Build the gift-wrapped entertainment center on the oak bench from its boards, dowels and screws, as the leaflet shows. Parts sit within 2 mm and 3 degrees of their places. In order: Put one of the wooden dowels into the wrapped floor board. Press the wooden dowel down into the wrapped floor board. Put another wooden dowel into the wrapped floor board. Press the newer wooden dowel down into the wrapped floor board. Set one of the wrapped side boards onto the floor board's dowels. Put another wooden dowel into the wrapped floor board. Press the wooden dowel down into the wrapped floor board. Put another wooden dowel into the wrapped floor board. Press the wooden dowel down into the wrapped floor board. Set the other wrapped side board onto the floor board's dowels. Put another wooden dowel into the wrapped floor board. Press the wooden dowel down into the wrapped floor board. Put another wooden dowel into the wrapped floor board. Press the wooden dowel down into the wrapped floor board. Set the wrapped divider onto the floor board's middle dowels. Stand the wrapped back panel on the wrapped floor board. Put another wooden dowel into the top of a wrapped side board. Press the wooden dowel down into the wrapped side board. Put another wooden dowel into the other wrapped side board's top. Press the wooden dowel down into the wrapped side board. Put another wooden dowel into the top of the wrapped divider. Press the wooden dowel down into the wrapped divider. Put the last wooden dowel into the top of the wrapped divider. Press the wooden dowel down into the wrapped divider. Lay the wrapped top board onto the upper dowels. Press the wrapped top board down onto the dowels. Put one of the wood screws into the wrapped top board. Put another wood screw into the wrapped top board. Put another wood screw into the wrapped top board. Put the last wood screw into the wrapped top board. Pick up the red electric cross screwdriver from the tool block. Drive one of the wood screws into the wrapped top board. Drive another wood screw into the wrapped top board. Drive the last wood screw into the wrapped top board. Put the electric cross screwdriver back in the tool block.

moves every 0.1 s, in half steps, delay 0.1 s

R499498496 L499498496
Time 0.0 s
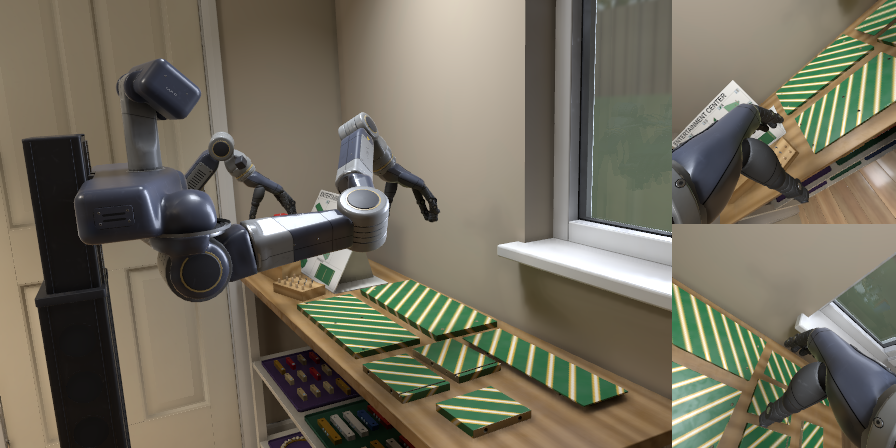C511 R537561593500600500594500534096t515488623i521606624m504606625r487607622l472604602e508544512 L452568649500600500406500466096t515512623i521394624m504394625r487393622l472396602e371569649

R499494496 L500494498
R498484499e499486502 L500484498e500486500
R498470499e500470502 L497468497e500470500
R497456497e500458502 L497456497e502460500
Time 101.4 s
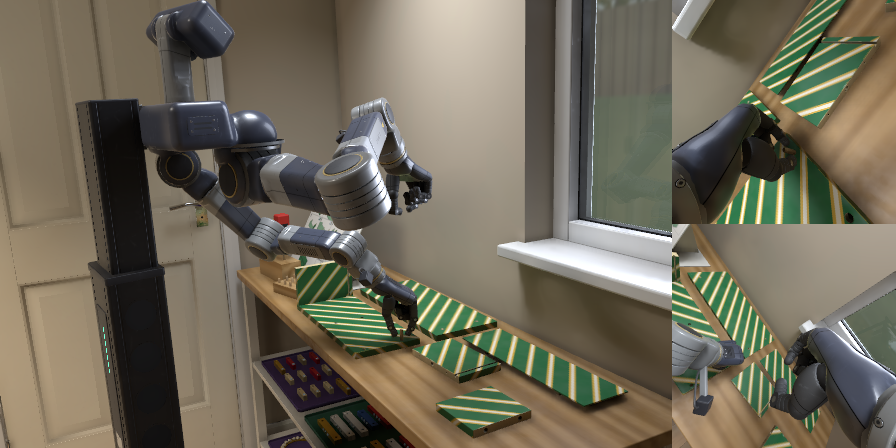C511 R533554562500600500566500575011t518528606i518566608m507543574r490540566l478539560e504525468 L531627586500600506400500494007t515469625i516438626m506457570r490459563l478460558e448579637

Lm500500502r500500502l501500501
L498496500m500500502
L498480500496500499500m500500502l500501501
L500466502492500500500m500500502l500501501e505490513
L512472505492500502500
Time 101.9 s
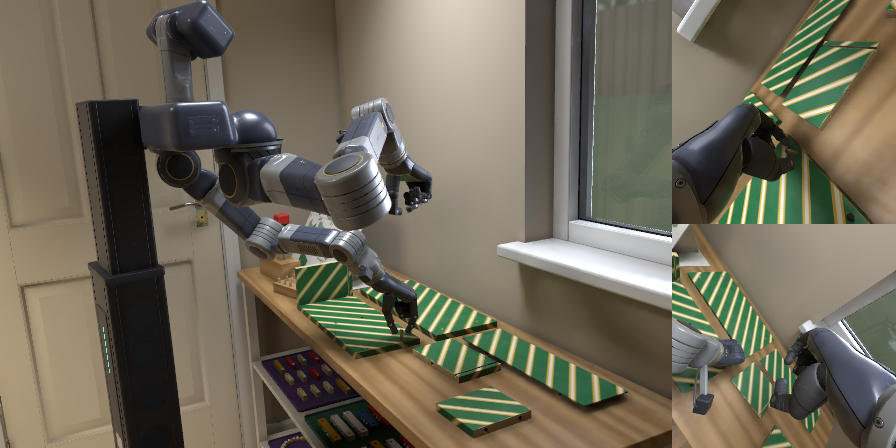C511 R533554562500600500566500575011t518528606i518566608m507543574r490540566l478539560e504525468 L531624585500600504400500494007t515469625i516438626m506457573r490459566l478461559e448579638

L524486507492498502500
L517498502
L504504501
L498510500
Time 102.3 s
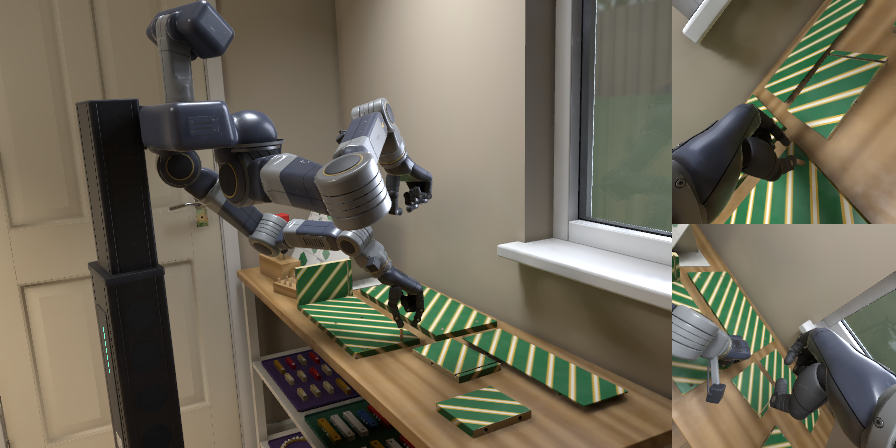C511 R533554562500600500566500575011t518528606i518566608m507543574r490540566l478539560e504525468 L535622586499600500400499493007t515469625i516438626m506457574r490459566l479461560e451576638

L496514501
L496516501
L496522501
L496524501
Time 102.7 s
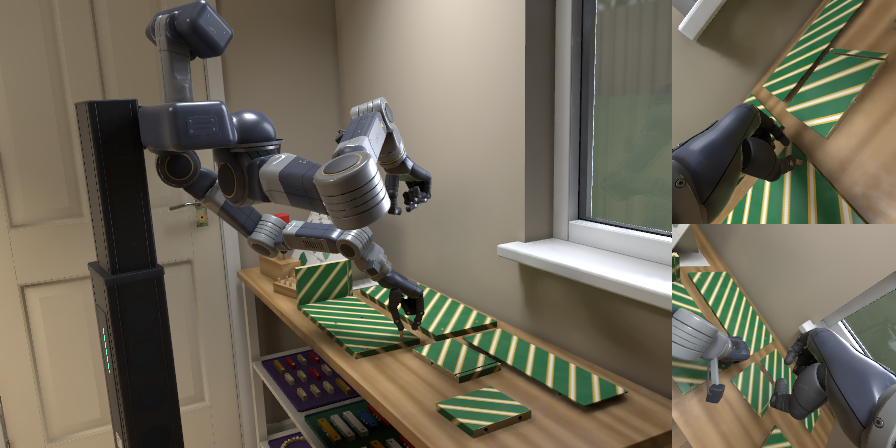C511 R533553562500600500566500575011t518528606i518566608m507543574r490540566l478539560e504525468 L535624586499600500400499493006t514469624i516438626m506457574r490459566l479461560e450577638

L497526503t501500500
L497526503
L497526503
L497524503500500500500t502499500
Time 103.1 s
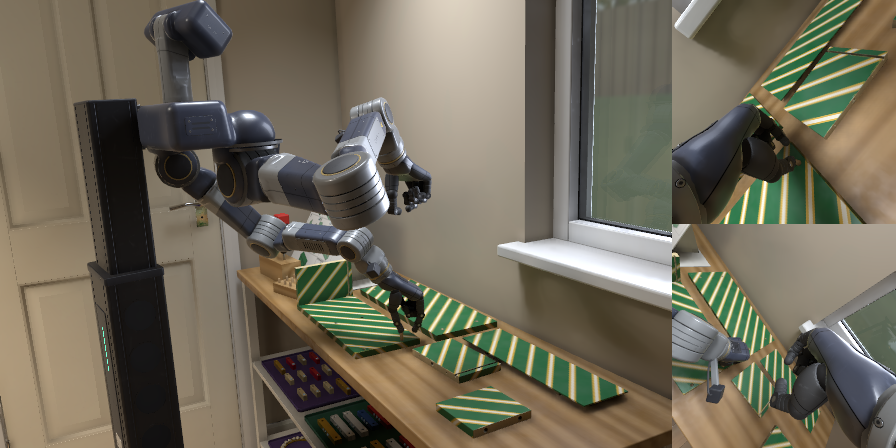C511 R533553562500600500566499575011t518528606i518566608m507543574r490540566l478539560e504525468 L535625586499600500400499494007t514469624i516438626m506457574r490459566l479461560e450577638

hold
Lt503499501
hold
L495520503t504498501
L495506503
L497490503
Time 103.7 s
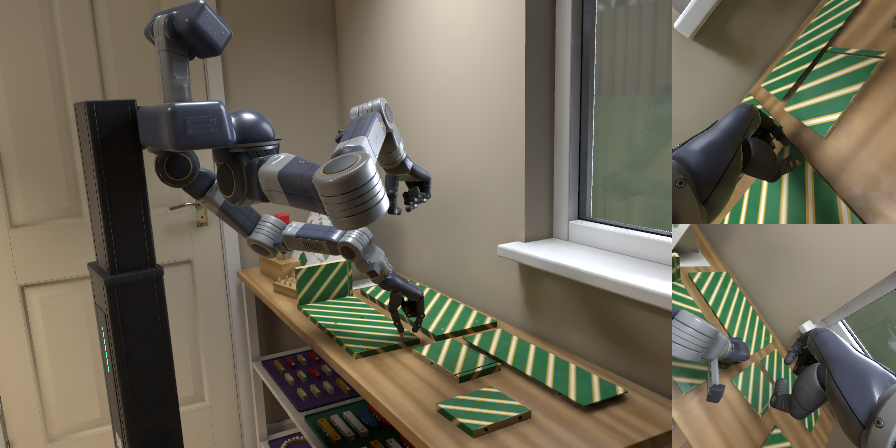C511 R533553562500600500566499575011t518528606i518566608m507543574r490540566l478539560e504525468 L535625586499600499400499494007t514469624i516438626m506457574r490459566l479461560e450577638

L498474500t503499500
L493466506
L470474536t499500500e477506532
L450486567t498501500e447520552
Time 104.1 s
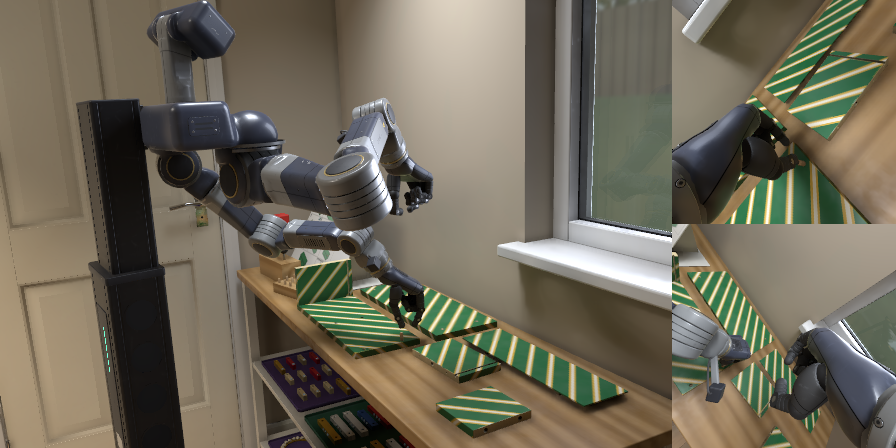C511 R534554562500600500566500575011t518528606i518566608m507543574r490540566l478539560e504525468 L535621587499600500400499494005t518468625i516438626m506457574r490459566l479461560e450577639

R495498503498500500500 L441490582e430526552
L440484584t498501500
R498500500 L441476582
L442470577
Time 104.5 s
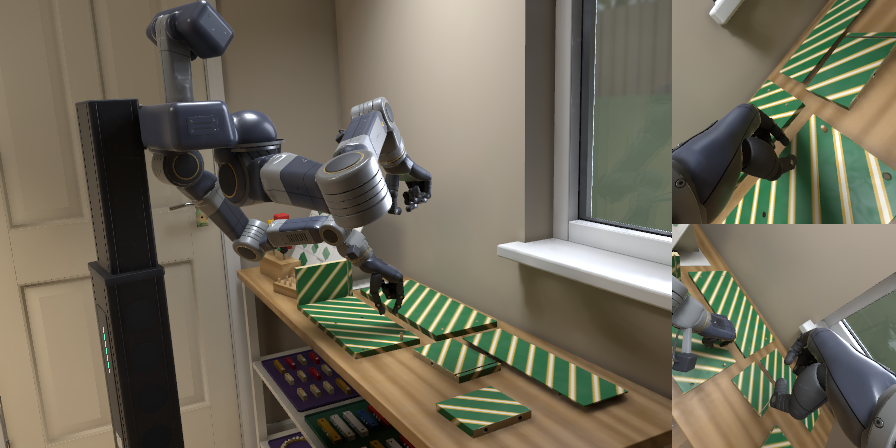C511 R533553563500600500566500575011t518528606i518566608m507543574r490540566l478539560e504524468 L523618603500600499400500493006t516468625i516438626m506457574r490459566l479461560e436582649

L442466575e436510532
L442464577e437504529
L440464578e438504525
L440462578e441502520
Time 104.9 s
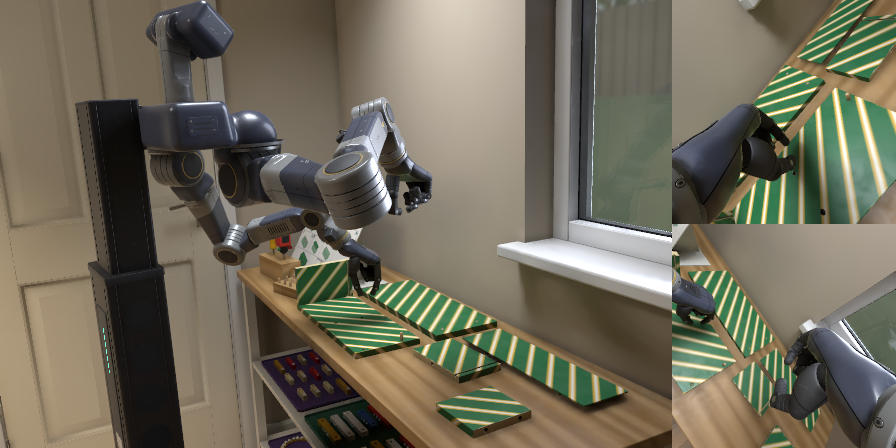C511 R533554562500600500566500575011t518528606i518566608m507543574r490540566l478539560e504525468 L511610620500600499400500493006t515469625i516438626m506457574r490459566l479461560e420585656

L442462577e443498518
L442462575
L440464576
L440468578
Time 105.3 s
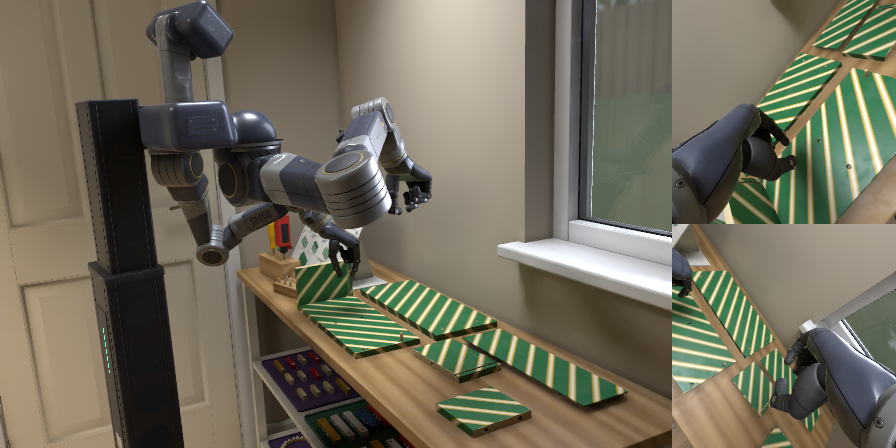C511 R533554562500600500566500575011t518528606i518566608m507543574r490540566l478539560e504525468 L499602637500600499400500493006t515469625i516438626m506457574r490459566l479461560e406585659

L441474580
L441480580e444490507
L439488580
L439496580
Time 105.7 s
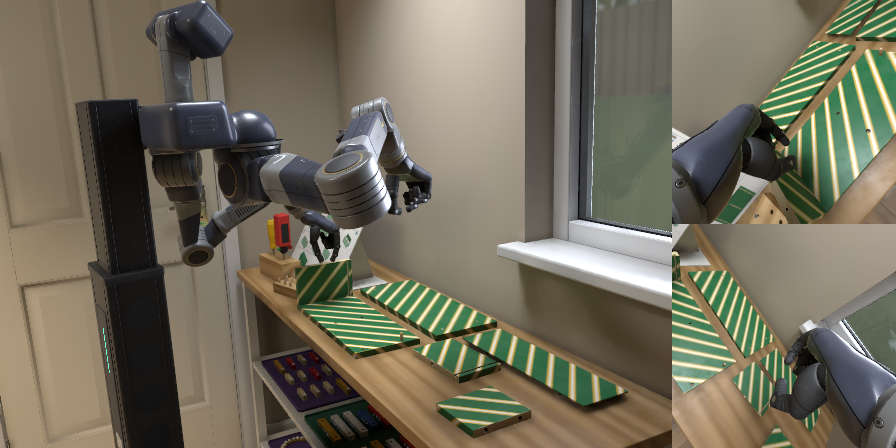C511 R533554562500600500566500575011t518528606i518566608m507543574r490540566l478539560e504525468 L486596654500600499400500493006t515469625i516438626m506457574r490459566l479461560e394585660

L438508578
L440518578
L444530577e459500481
L446542575
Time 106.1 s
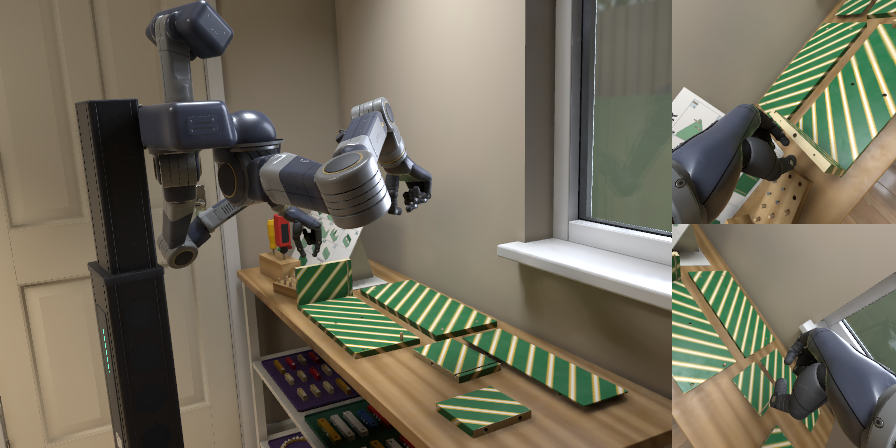C511 R533554562500600500566500575011t518528606i518566608m507543574r490540566l478539560e504525468 L473598672499600499400499494006t515469625i516438626m506457574r490459566l479461560e382585656

L449552570
L452560565
L457566560
L461566552
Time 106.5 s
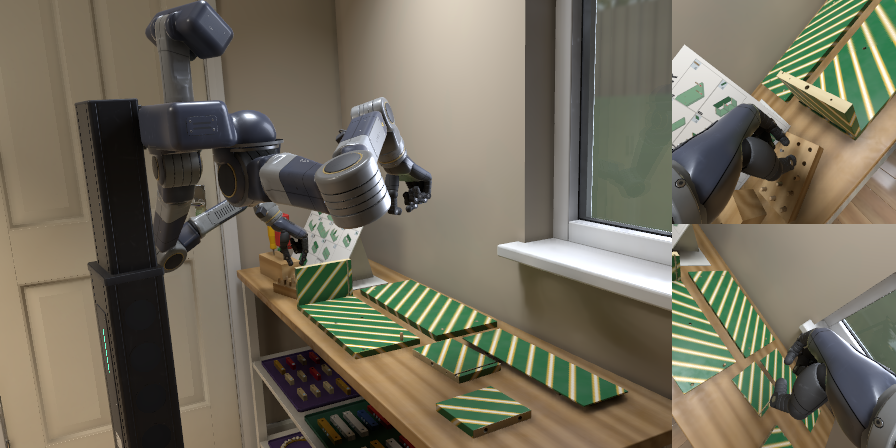C511 R533554562500600500566500575011t518528606i518566608m507543574r490540566l478539560e504525468 L462609687499600499400499494006t515469625i516438626m506457574r490459566l479461560e376586650

L477548532
L492526510
L500510498
hold
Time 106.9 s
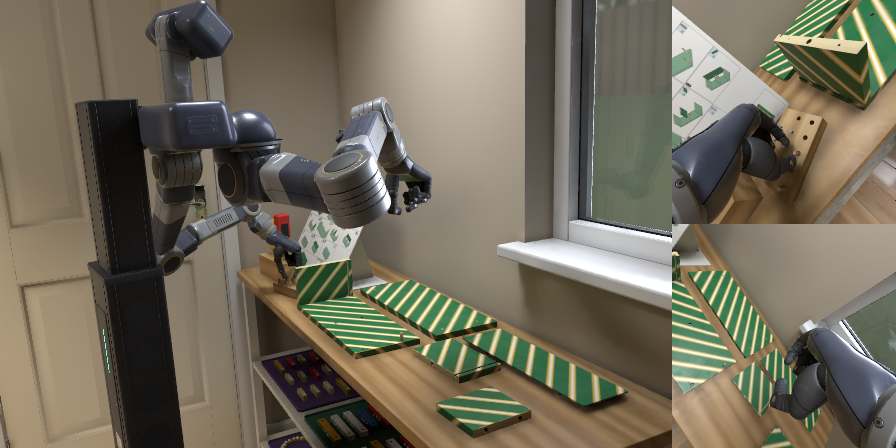C511 R533554563500600500566500575011t518528606i518566608m507543574r490540566l478539560e504525468 L457620695499600499400499494006t515469625i516438626m506457574r490459566l479461560e375587647

hold
hold
L496514499e495500497
L496528499501500498500
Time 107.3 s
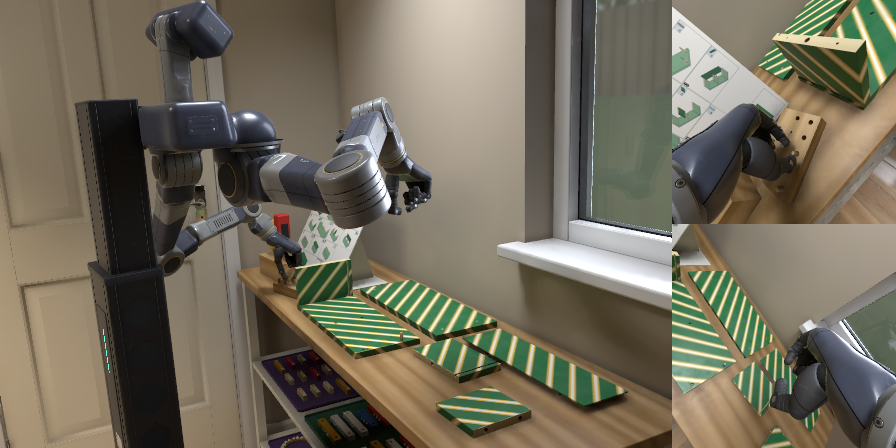C511 R533554562500600500566500575011t518528606i518566608m507543574r490540566l478539560e504525468 L457620695499600499400499494006t515469625i516438626m506457574r490459566l479461560e375588647

L498524499
L498514499
L498508500
hold
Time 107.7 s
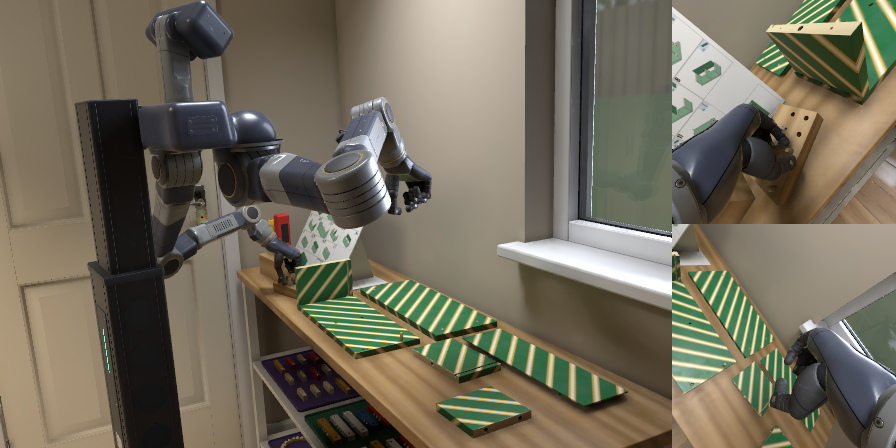C511 R533554562500600500566500575011t518528606i518566608m507543574r490540566l478539560e504525468 L456625695500600500400500494006t515469625i516438626m506457574r490459566l479461560e375589645

Li499500500
hold
Lt500495500i500504500
Lt500494500i500505500
Lt500494500i501506500
Lt500494500i501507500
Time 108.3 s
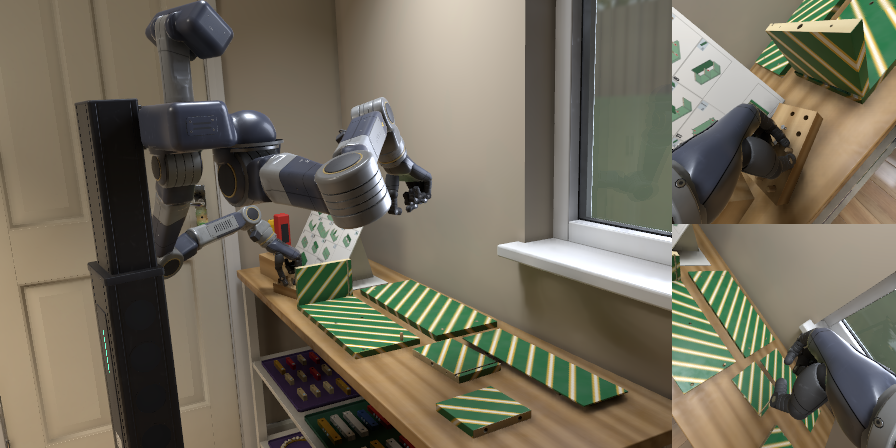C511 R533554562500600500566500575011t518528606i518566608m507543574r490540566l478539560e504525468 L457625695500600500400500494002t515465625i516440626m506457574r490459566l479461560e375589645

Lt500494500i501507500
Lt501496498i501505498
Lt501492496i501508496m500500498r500500499l500500498
Lt502487495i502512495m500500497r500500497l501500497
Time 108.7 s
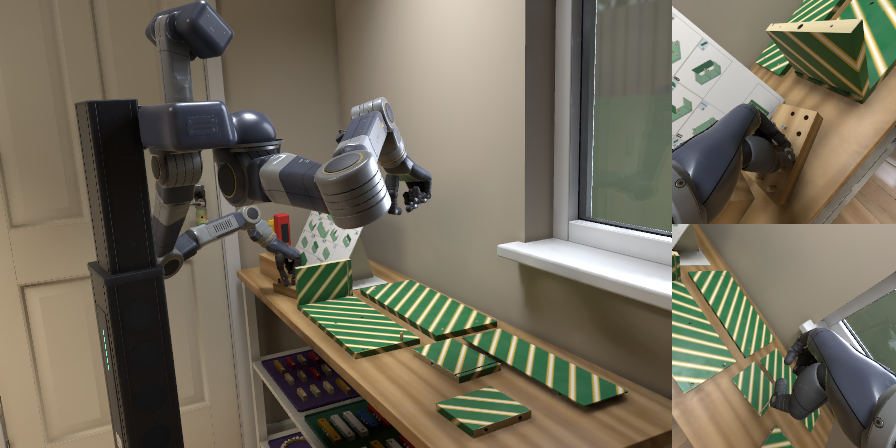C511 R533554562500600500566500575011t518528606i518566608m507543574r490540566l478539560e504525468 L456625695500600500400500494000t515463626i516444627m506457574r490459566l479461560e375589645

Lm500500497
Lt501488496m500500497r500500497l501499497
Lt501489496m500500497r500500497
Lm500500497l500500498
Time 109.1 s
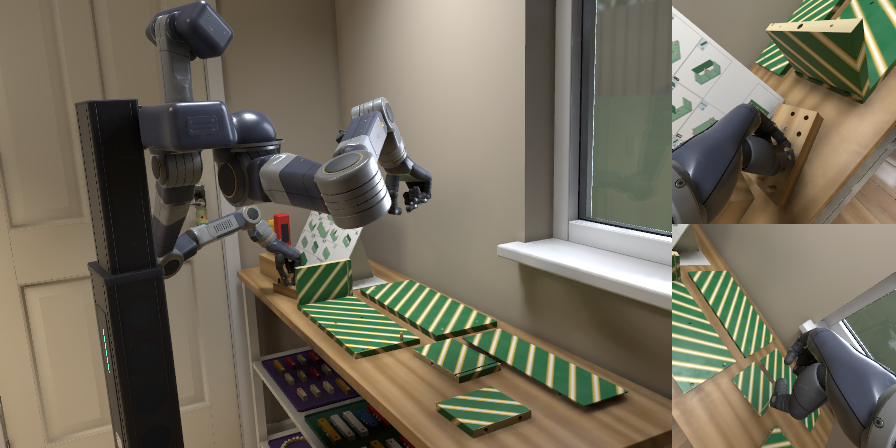C511 R533554562500600500566500575011t518528606i518566608m507543574r490540566l478539560e504525468 L456625695500600500400500494000t515461624i516444626m506457571r490460563l479461556e375589645

Li502512495m500500497r500500497l500500498
hold
Lm500500497r500499497l500499498
hold
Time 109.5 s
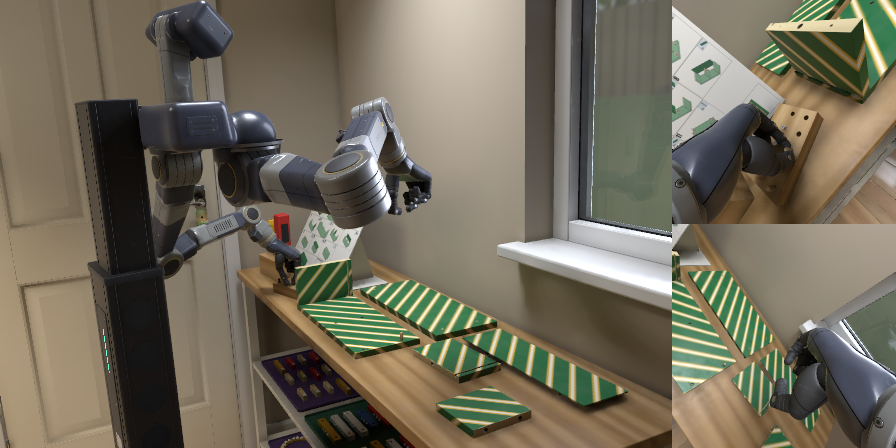C511 R533554562500600500566500575011t518528606i518566608m507543574r490540566l478539560e504525468 L456625695500600500400500494000t515461624i516444626m506457567r490460559l479460554e375589645

Lm500500497l500499498
Lm500499498r499499498
hold
hold
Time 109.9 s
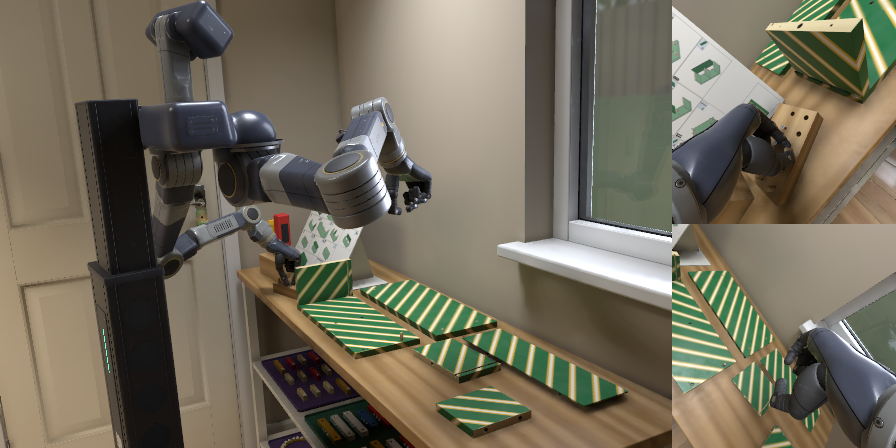C511 R533554562500600500566500575011t518528606i518566608m507543574r490540566l478539560e504525468 L456625695500600500400500494000t515462624i516444626m506456564r490459557l478459552e375589645

hold
hold
L498492499
L498484499
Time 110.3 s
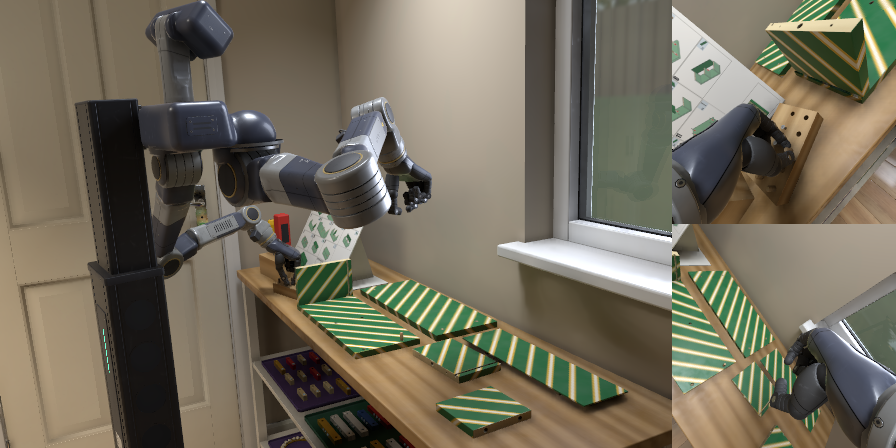C511 R533554562500600500566500575011t518528606i518566608m507543574r490540566l478539560e504525468 L456626695500600500400500494000t515462624i516444626m506455564r490458556l478459551e375589645

L498472500
L500462498
L505456486
L513454476
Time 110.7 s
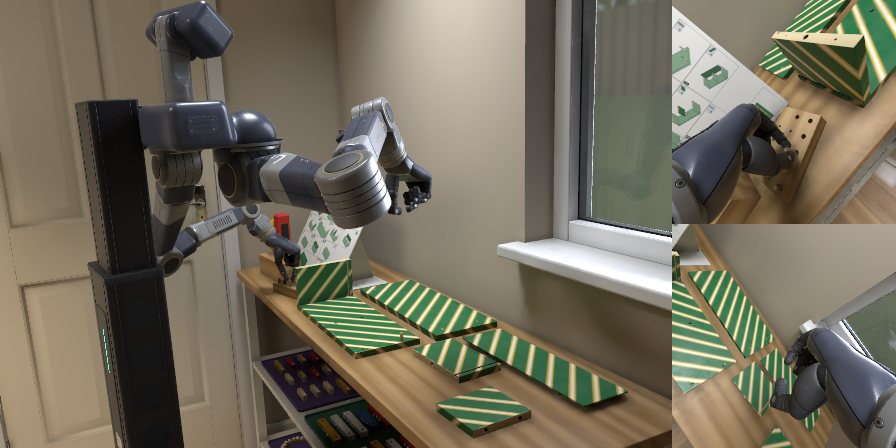C511 R533554563500600500566500575011t518528606i518566608m507543574r490540566l478539560e504525468 L456620695500600500400500493000t515462624i516444626m506455564r490458556l478459551e375588646

L514452472
L515450470
L522440456e503488522
L530432437e507488529
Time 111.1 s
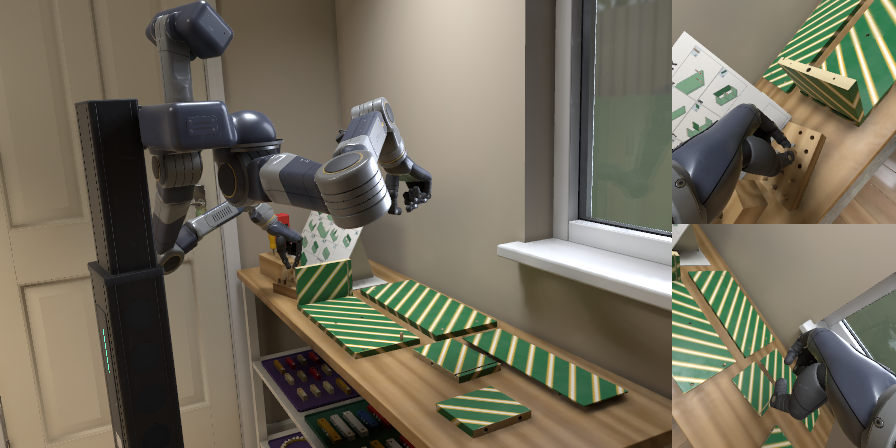C511 R533554562500600500566500575011t518528606i518566608m507543574r490540566l478539560e504525468 L460609689500600500400500493000t515462624i516444626m506455564r490458556l478459551e375587649

L535436424e517492527
L538444417e524494525
L539456413e530496524
L540468408e538500522
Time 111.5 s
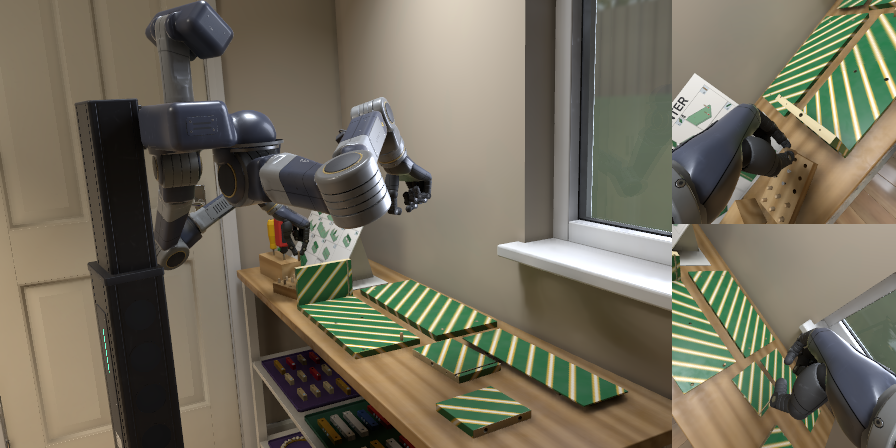C511 R533554562500600500566500575011t518528606i518566608m507543574r490540566l478539560e504525468 L467596673500600500400500493000t515462624i516444625m506455564r490458556l478459551e378585655

L541482404e545504516
L540492402e549506509
L540502402e552508504
L539510404e555508499
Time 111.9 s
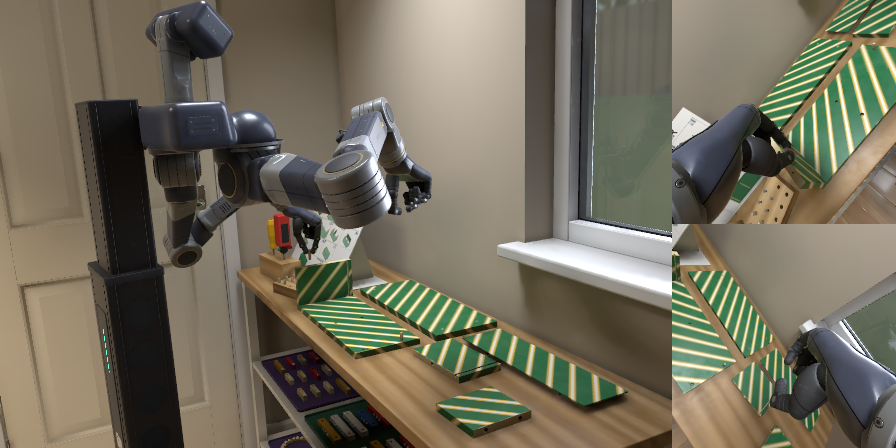C511 R533554562500600500566500575011t518528606i518566608m507543574r490540566l478539560e504525468 L477591653500600500400500493000t515462624i516444625m506455564r490458556l478459551e388585658

L539518404e556512493
L539524404e557512489
L537530407e556510485
L537534407t503489497m500499499r500499500l500499500
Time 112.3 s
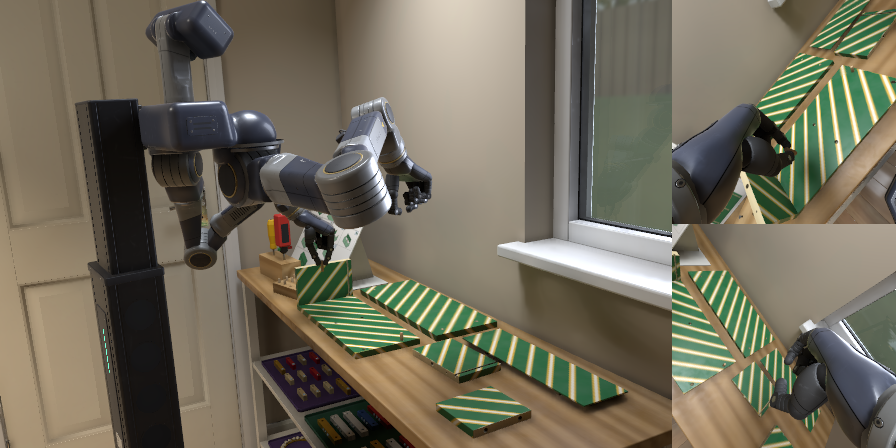C511 R533554562500600500566500575011t518528606i518566608m507543574r490540566l478539560e504525468 L486595631500600500400500493000t515462624i516444625m506455564r490458556l478459551e401587657

L538538409
L538540411
L536542411e558502476
L536542411e560498477
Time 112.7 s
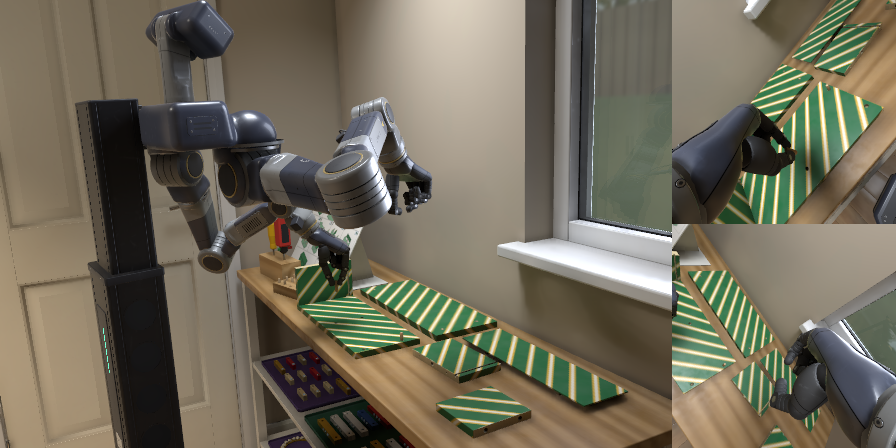C511 R533554562500600500566500575011t518528606i518566608m507543574r490540566l478539560e504525468 L495603611500600500400500493000t516462625i516444625m506454563r490457556l478458551e414589652

L539544415e561496473
L539544415498502500500e561492469
L539544415e562488465
L537544421e557488464
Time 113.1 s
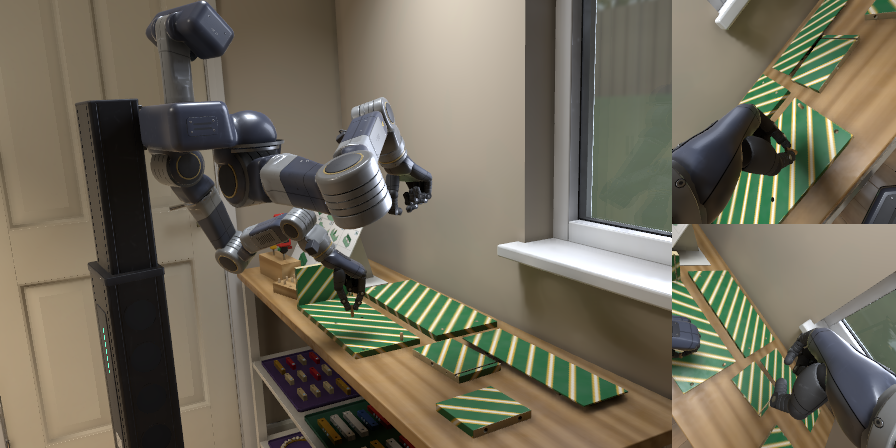C511 R533554562500600500566500575011t518528606i518566608m507543574r490540566l478539560e504525468 L504613591499600500400499494000t516462625i516444625m506454563r490457556l478458551e428588646

L524536453
L507526486t501489496
L499514502
L497504505500500498500
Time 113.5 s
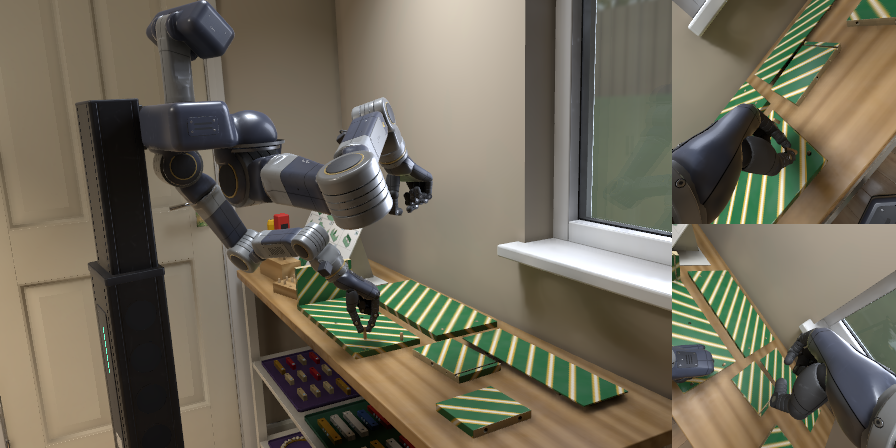C511 R533554562500600500566500575011t518528606i518566608m507543574r490540566l478539560e504525468 L509622580499600500400499494000t516462625i516444625m506454563r490457556l478458551e435587640

hold
hold
L494500483502500501500
L490502467505500503500
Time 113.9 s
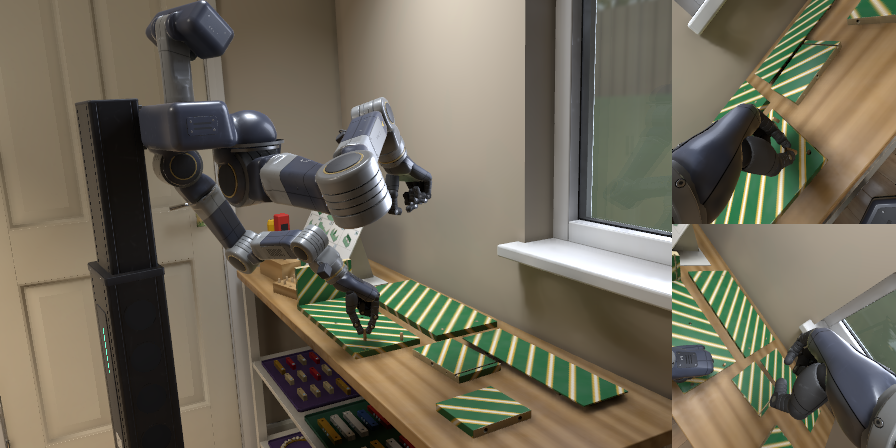C511 R533554562500600500566500575011t518528606i518566608m507543574r490540566l478539560e504525468 L509622581500600500400500494000t516462624i516444625m506454563r490457556l478458551e435587640

L492504475
L496508493
L496510501
L497508503
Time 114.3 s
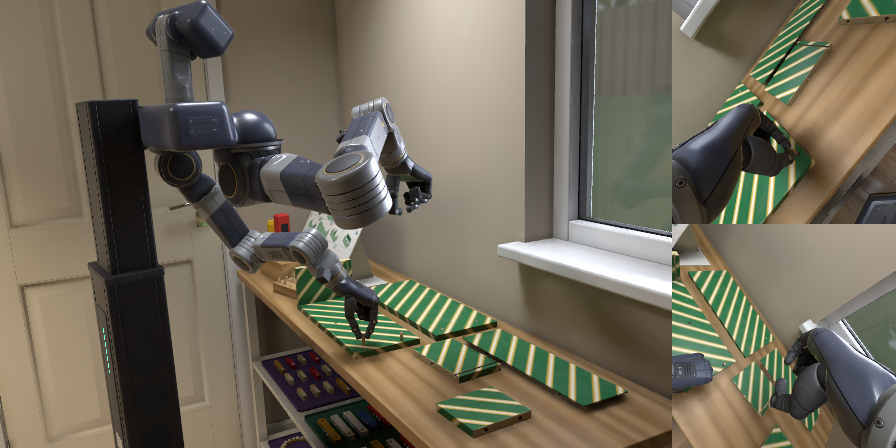C511 R533554562500600500566500575011t518528606i518566608m507543574r490540566l478539560e504525468 L508624576498600502400498494000t516462624i516444625m506454563r490457556l478458551e437586637

L499504502
L498502500
L498502500
L498504500
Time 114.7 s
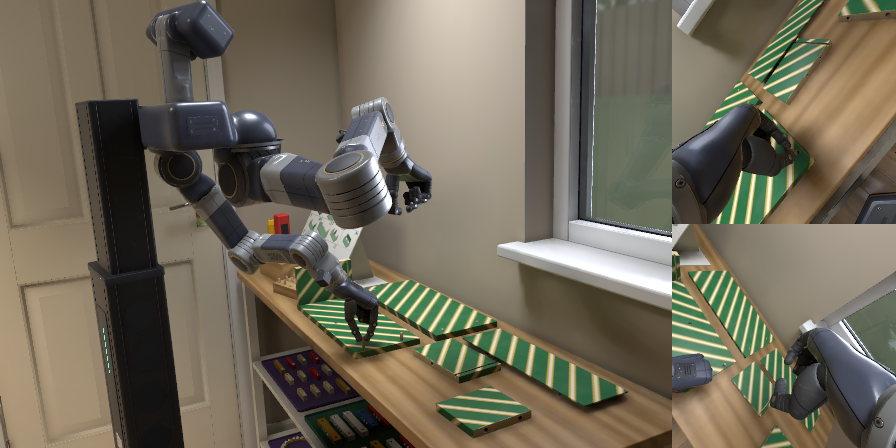C511 R533554562500600500566500575011t518528606i518566608m507543574r490540566l478539560e504525468 L508625576498600502400498494000t516462624i516444625m506454563r490457556l478458551e437587637

L498504500
L498504500
hold
hold
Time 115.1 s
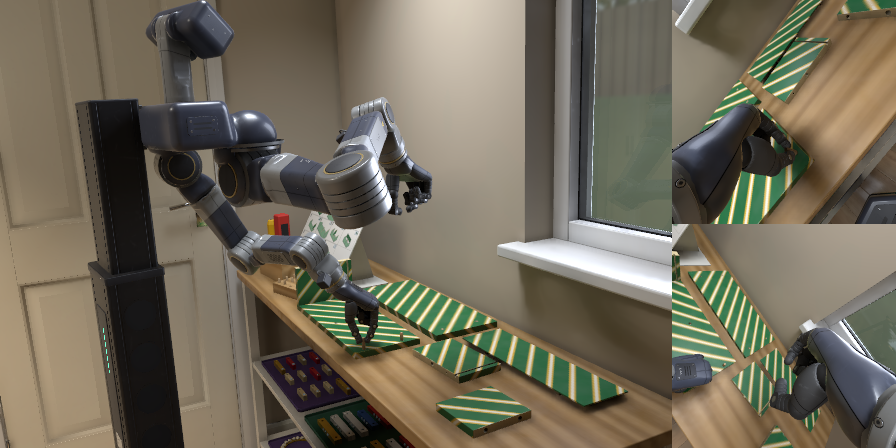C511 R533554562500600500566500575011t518528606i518566608m507543574r490540566l478539560e504525468 L508626576498600502400498494000t516462624i516444625m506454563r490457556l478458551e436587637

Lt500492497i501508497
Lt500497499i500503499
Lt500501500i500499500
Lt500502500i500498500
Lt500503500i499497500
Lt500504500i499496500
Lt500504500i499496500m500502504r500501502l501502502
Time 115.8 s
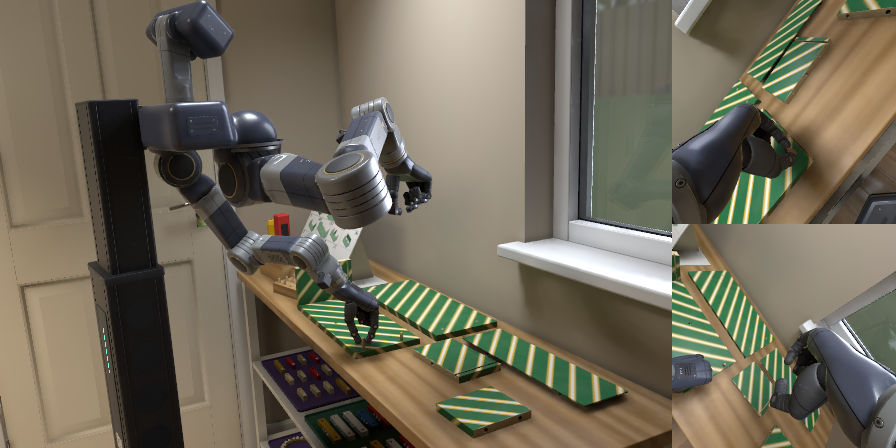C511 R533554562500600500566500575011t518528606i518566608m507543574r490540566l478539560e504525468 L508626576498600502400498494001t515465624i516442625m506454563r490457556l478458551e436587637

L496498499m500503505r500502506l500501503
Lm500501505r500502506l501502505
Li500499500m500500503r500500502
Lm500500502r500500502l500500502
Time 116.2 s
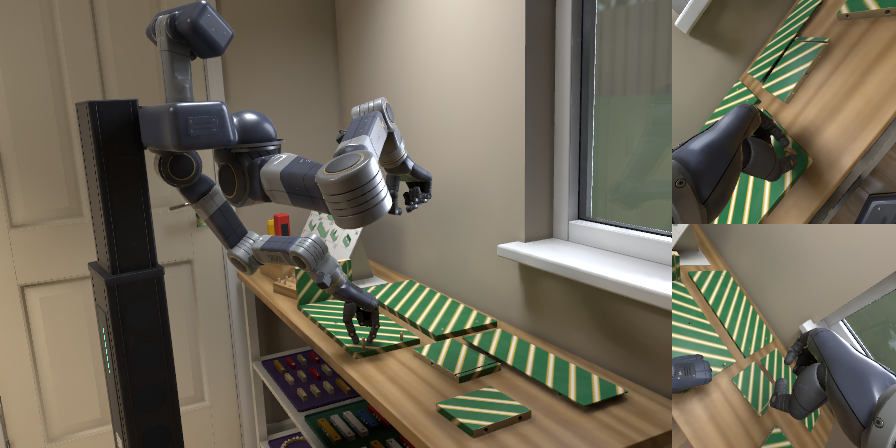C511 R533554562500600500566500575011t518528606i518566608m507543574r490540566l478539560e504525468 L508626576498600502400498494006t515468624i515438625m507457567r490459561l478460554e436587637

Lm500500502r500500502l500500502
Lm500500502
Lm500500502r500500502
Lm500500502r500500502l500500502
L498496500m500500502
L498484500m500500502
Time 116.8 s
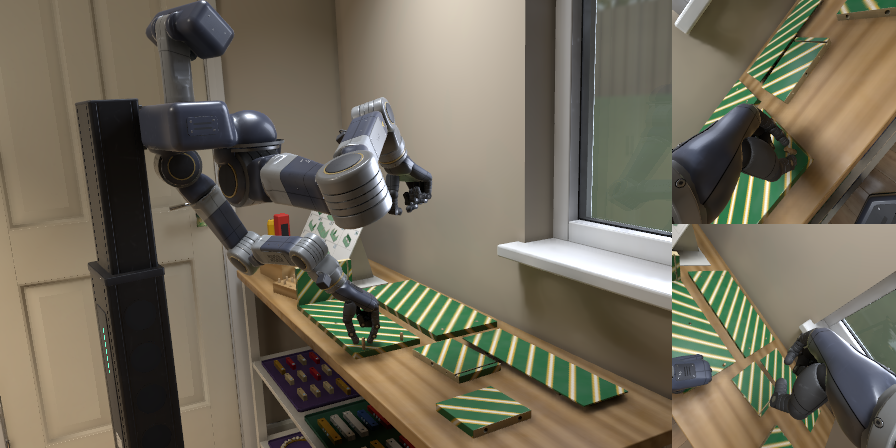C511 R533554562500600500566500575011t518528606i518566608m507543574r490540566l478539560e504525468 L508626576498600502400498494006t515469624i515437625m507457571r490459565l478461558e436587637

L500472502498500499500m499500502l501500501
L513474503497500497500
L523486503m500499501
L516498500498500499500
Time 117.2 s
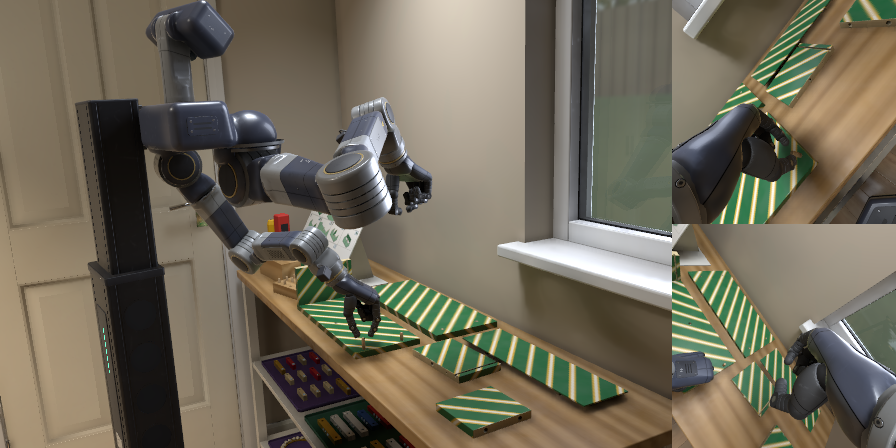C511 R533554562500600500566500575011t518528606i518566608m507543574r490540566l478539560e504525468 L509622576499600501400500494006t515469624i515437625m506457573r490459566l479461560e438586637

L504504501
L498510500
L496516501
L496518501
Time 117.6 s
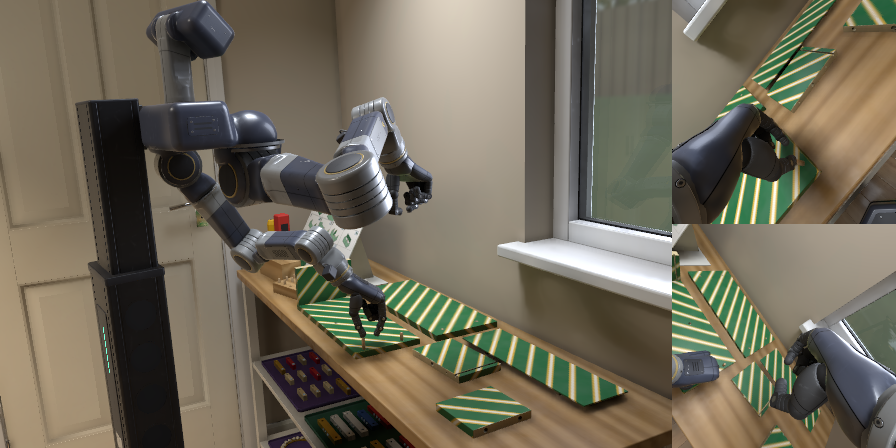C511 R533554562500600500566500575011t518528606i518566608m507543574r490540566l478539560e504525468 L512623576500600500400500494007t515469624i515437625m507456574r490459566l479461560e438586637

L498520500e500500502
L499524502
L499524502
L497524503
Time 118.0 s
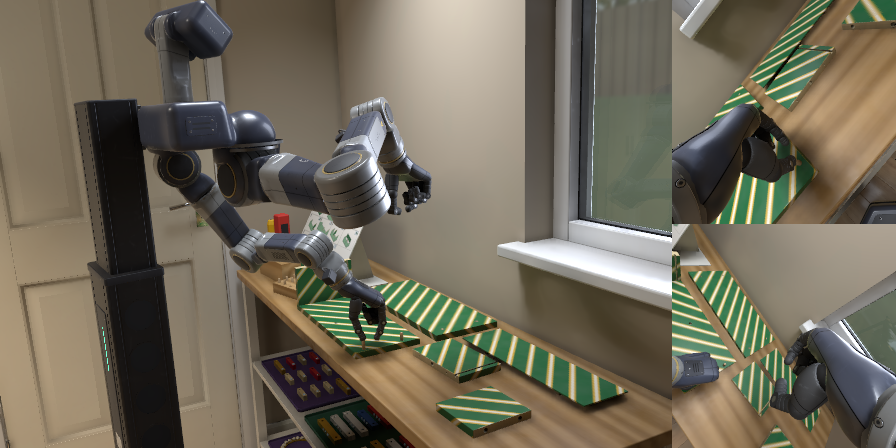C511 R533553562500600500566500575011t518528606i518566608m507543574r490540566l478539560e504525468 L512625576500600499400500494007t515469624i515437625m507456574r490459566l479461560e438586638

L497524503
hold
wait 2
Rt500499502i499502503
Rt500491511i497512513 Lt502500501
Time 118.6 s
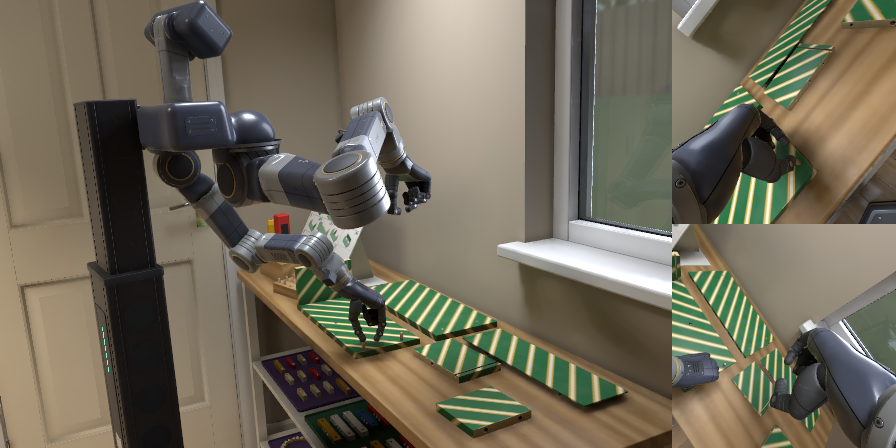C511 R533554562500600500566500575011t518528606i518566608m507543574r490540566l478539560e504525468 L512625576500600499400500495007t514469624i515437625m507456574r490459566l479461560e438586637

Rt501476518i497527517
Rt500467514i499534511
Rt500471505i501522503
Rt497484499i501512498
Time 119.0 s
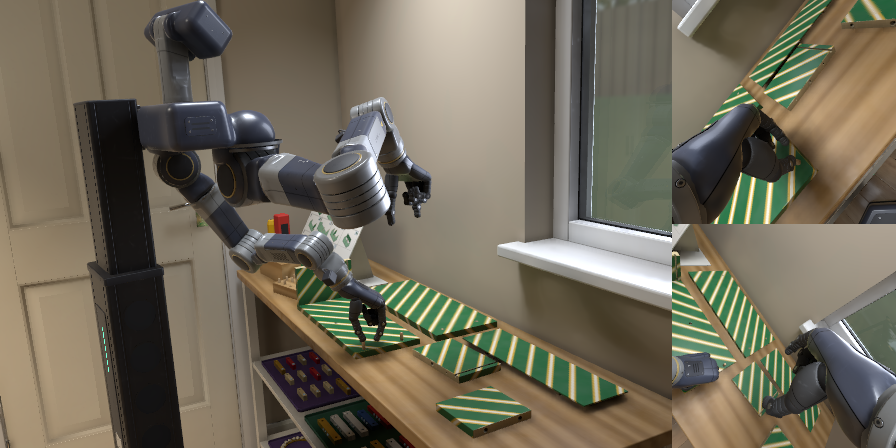C511 R533554562500600500566500575056t518500625i514599625m507544574r490540566l478539560e504525468 L512625576500600499400500495007t514469624i515437625m507456574r490459566l479461560e438586637

Rt497492499
Lt503500501
hold
Lt503502501i500498500
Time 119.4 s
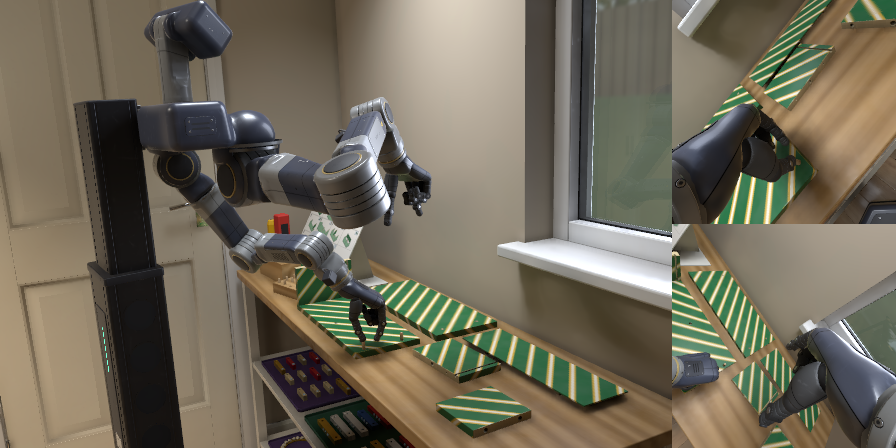C511 R533553562500600500566500575071t515488623i515604624m507544574r490540566l478539560e504525468 L512625576500600499400500495007t514469624i515437625m507456574r490459566l479461560e438586637

L499510502t503503501
L499494502
L498478500t502504501
L496466501
L494472501t498500500
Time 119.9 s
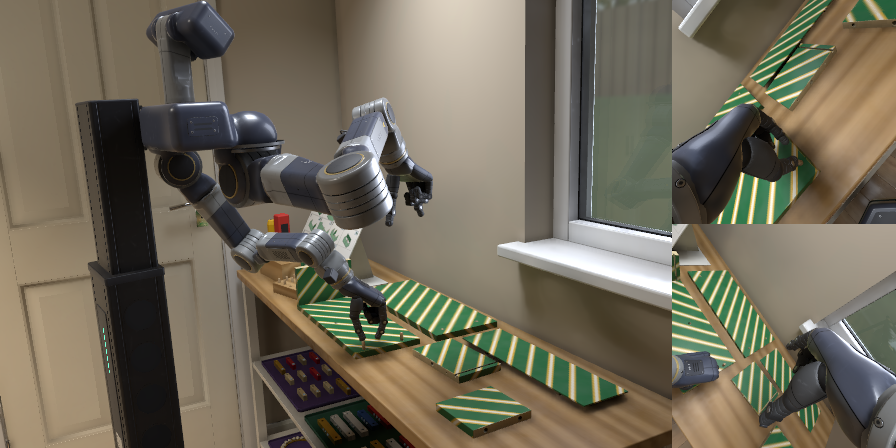C511 R534554562500600500566501575071t515488623i515604624m507544574r490540566l478539560e504525468 L512623576499600500400499494010t517471625i516436625m507456574r490459566l479461560e439586638

L496484501t498499499
L498492500
L500494500
L498494500
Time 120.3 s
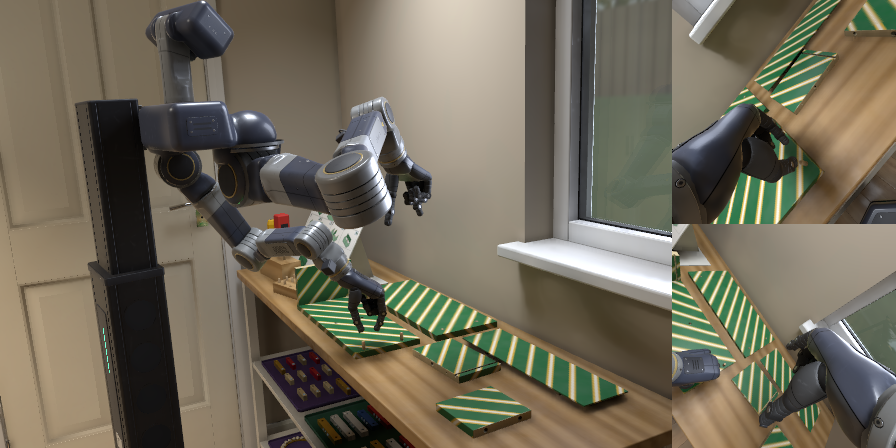C511 R533553562500600500566500575071t515488623i515604624m507544574r490540566l478539560e504525468 L512619576500600500400500494010t516471625i516436625m507456574r490459566l479461560e440585638

L498494499
L498494499
L498494500
L496494501
